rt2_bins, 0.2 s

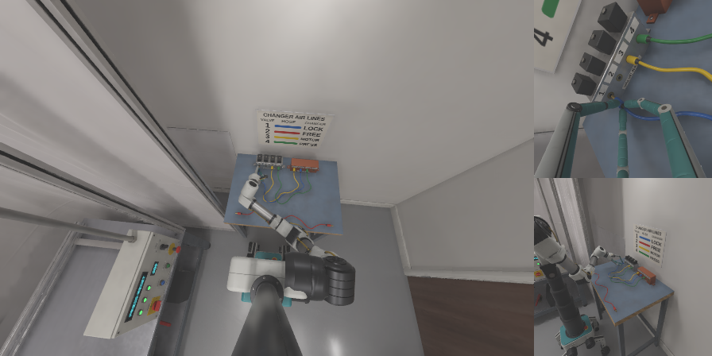R 631 119 47, 75 -5 -66, -66 5 -75, 9, tips 0 -14 199, 8 4 200, -8 4 199. Base. Camera 38 3 1150, 44 4 -89, 9 -100 0

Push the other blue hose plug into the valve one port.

0 131 129 128 128 128 128 255 128 128 128 128 128 128 128 128 128 128 128 128
